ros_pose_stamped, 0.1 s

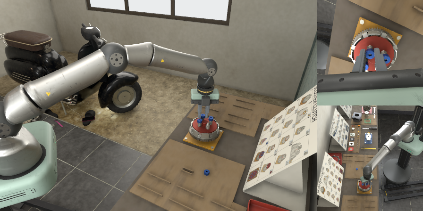R 750 40 883, 0 0 -100, 92 -39 0, 18. Base. Camera 289 -692 1506, 28 78 -56, 94 -35 -3
pose: {position: {x: 0.7503, y: 0.0403, z: 0.8825}, orientation: {x: -0.834, y: -0.551, z: -0.001, w: 0.001}}
gripper: {position: 0.0178}
base: {forward: 0.0000, left: 0.0000, turn_left: 0.000}

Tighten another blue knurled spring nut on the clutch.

pose: {position: {x: 0.7504, y: 0.0404, z: 0.8826}, orientation: {x: -0.946, y: -0.325, z: 0.003, w: 0.000}}
gripper: {position: 0.0120}
